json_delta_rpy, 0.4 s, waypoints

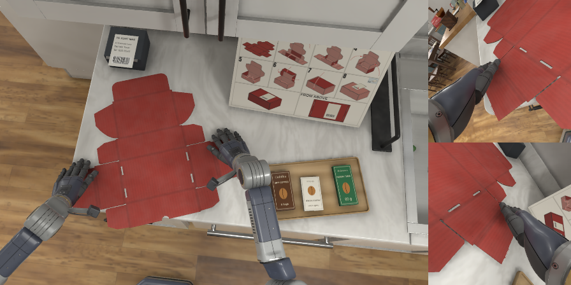R 656 -216 913, -8 -4 -100, 87 49 -9, 28, tips 55 104 75, 27 141 101, 4 154 102, -18 145 98, -39 120 89. L 507 206 912, -9 -1 -100, -98 -16 9, 30, tips 57 -104 74, 27 -144 97, 5 -154 102, -17 -142 101, -40 -121 88. Base. Camera 381 -195 1990, 30 3 -95, 11 -99 1

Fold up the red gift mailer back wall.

{"right": {"position": {"x": -0.3, "y": -0.4, "z": -6.2}, "rotation": {"roll": 0.0, "pitch": -0.1, "yaw": -0.1}, "thumb": {"thumb_x": 0.7, "thumb_y": 0.1, "thumb_z": -0.4}, "index": {"index_x": 0.5, "index_y": 2.4, "index_z": -4.3}, "middle": {"middle_x": -0.1, "middle_y": 0.0, "middle_z": 0.0}, "ring": {"ring_x": 0.2, "ring_y": -0.4, "ring_z": 0.4}, "little": {"little_x": -0.6, "little_y": 2.2, "little_z": -2.9}}, "left": {"position": {"x": 0.3, "y": 0.1, "z": -5.1}, "thumb": {"thumb_x": -0.6, "thumb_y": -0.6, "thumb_z": 0.2}, "index": {"index_x": -0.1, "index_y": -0.2, "index_z": 0.0}, "middle": {"middle_x": 0.0, "middle_y": 0.3, "middle_z": 0.4}, "ring": {"ring_x": -0.2, "ring_y": -2.5, "ring_z": -4.4}, "little": {"little_x": -0.1, "little_y": -1.3, "little_z": -1.8}}, "base": {"forward": 0.1, "left": -0.2, "turn_left": 0.0}}
